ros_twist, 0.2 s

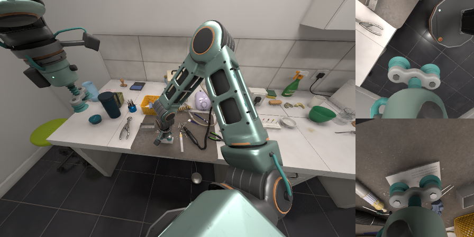R 481 -246 37, 20 -6 -98, 70 71 10, 40. L 461 -11 416, -1 -7 -100, -92 38 -2, 40. Camera 115 -50 605, 56 -44 -71, -62 -79 0

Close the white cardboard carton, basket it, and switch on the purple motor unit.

right_twist: {linear: {x: 0.030, y: -0.008, z: -0.092}, angular: {x: -0.02, y: 0.02, z: -0.01}}
right_gripper: {position: 0.040}
left_twist: {linear: {x: 0.000, y: 0.000, z: 0.000}, angular: {x: 0.00, y: 0.00, z: 0.00}}
left_gripper: {position: 0.040}
